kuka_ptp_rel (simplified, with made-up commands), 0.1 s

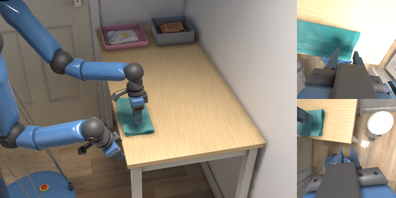R joints 26 -4 117 28 -99 -33, 448 -279 80, 37 33 -87, 31 -93 -23, 23. L joints -32 34 67 -1 -99 32, 556 -80 72, 3 0 -100, 0 -100 0, 46. Torso joints 667. Base. Camera 349 -1309 1093, 16 79 -60, 98 -21 0

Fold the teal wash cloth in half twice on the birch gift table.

L: PTP_REL {A1 -0.03, A2 0.03, A3 -1.01, A4 0.10, A5 0.76, A6 0.08}
